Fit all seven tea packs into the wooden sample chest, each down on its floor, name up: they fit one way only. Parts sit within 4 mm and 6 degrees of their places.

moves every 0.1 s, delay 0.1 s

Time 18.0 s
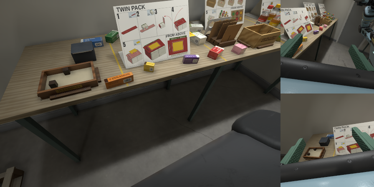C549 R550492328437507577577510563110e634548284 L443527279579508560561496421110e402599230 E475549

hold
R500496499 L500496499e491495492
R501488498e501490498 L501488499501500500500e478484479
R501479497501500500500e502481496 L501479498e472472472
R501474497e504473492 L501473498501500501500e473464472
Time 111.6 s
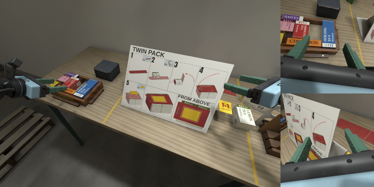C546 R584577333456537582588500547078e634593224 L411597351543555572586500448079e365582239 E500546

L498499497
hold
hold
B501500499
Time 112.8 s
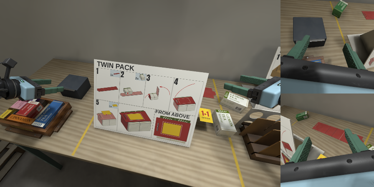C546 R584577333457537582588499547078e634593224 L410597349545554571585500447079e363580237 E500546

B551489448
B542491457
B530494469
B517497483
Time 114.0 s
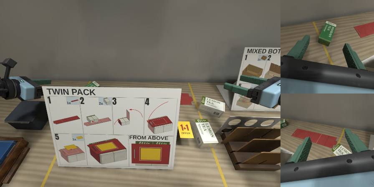C546 R584577333457537582588500547078e634593224 L410597349544554571585500447079e363580236 E500546

L505507511500502500500
L511515522500505500500
L516523531500507500500
L517525534500508500500
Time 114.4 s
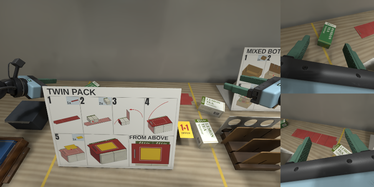C546 R584577333457537582588500547078e634593224 L413601355548554569582500443079e367584241 E500546

L516526532500508500500
L515524529501507500500
L512520522501505500500
L508515515500503500500
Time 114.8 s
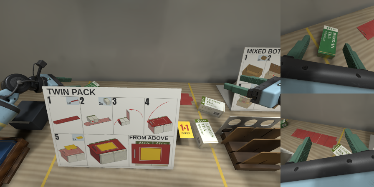C546 R584577333457537582588500547078e634593224 L421612369556554563574500433079e381592258 E500546

L503508507
L501502502
hold
L500500500
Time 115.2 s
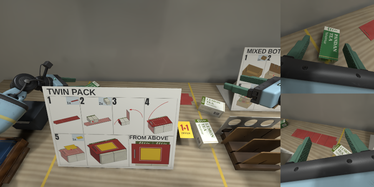C546 R584577333457537582588500547078e634593224 L422614371557554562574500432079e383593260 E500546

L501501501
L510503504
L519506507500501500494
L521513508
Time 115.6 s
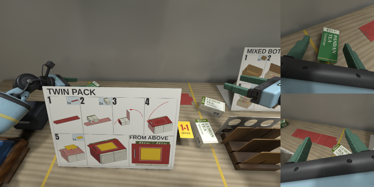C546 R584577333457537582588500547078e634593224 L425615372557554562573500432079e384593261 E500546

L517519509499500500495
L510520507
L505515504500500500496
L502510501
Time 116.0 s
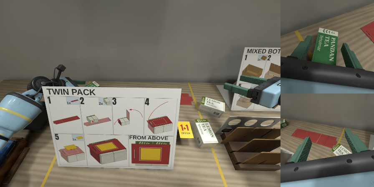C546 R584577333457537582588500547078e634593224 L430622376557555561573500432066e389596265 E500546

L500505500
hold
hold
L500500500500500500486
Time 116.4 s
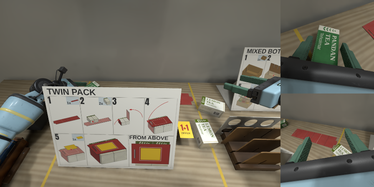C546 R584577333457537582588500547078e634593224 L431624376557555561573500432066e390597265 E500546

hold
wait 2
L500498500
L500487500
L498474501500499500500
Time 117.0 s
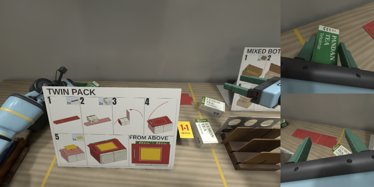C546 R584577333457537582588500547078e634593224 L431624376557555561573500432054e390597265 E500546

L493466502500495500500
L488464503500491500500
L481465506500487500500
L477469507500485500500
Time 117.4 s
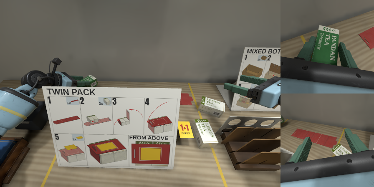C546 R584577333457537582588500547078e634593224 L428611377553555565578500437054e386592265 E500546

L478473507500485500500e493493498
L480475506501487500500
L485481504500490500500
L488486503500492499500
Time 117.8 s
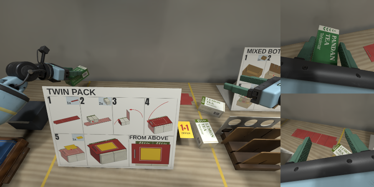C546 R584577333457537582588500547078e634593224 L418598380536554576590500457054e382587264 E500546

L494493502
hold
hold
hold
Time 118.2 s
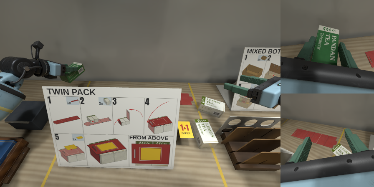C546 R584577333457537582588500547078e634593224 L416595380533554577592499461054e382587264 E500546

hold
B499500501
B492501507
B480503519
B466505533
B454506545
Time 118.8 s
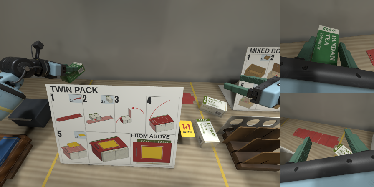C546 R584578332456537582588500547078e633592222 L416596380533555577592499461054e381587263 E500546

B445506553
B440506558
B439506560
B441506558
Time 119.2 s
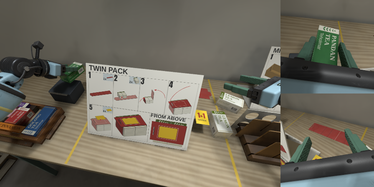C546 R584577333457537582588500547078e633593223 L416595380533554577592499461054e380587258 E500546

B447506552
B457505542
B469504531
B483502518
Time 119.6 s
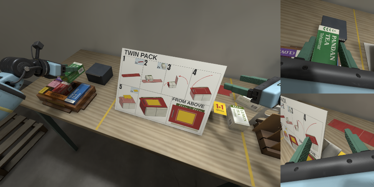C546 R584577333457537582588499547078e634593225 L416595381533554578592499461054e382587266 E500546

hold
hold
hold
hold
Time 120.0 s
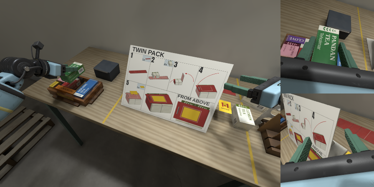C546 R584577333457537582588500547078e634593224 L416595380533554577592499461054e382587264 E500546

hold
hold
hold
hold
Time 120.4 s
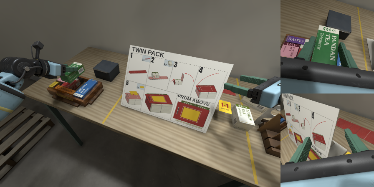C546 R584577333457537582588500547078e634593224 L416595380533554577592499461054e382587265 E500546

hold
L498511499
L497522500
L497525500
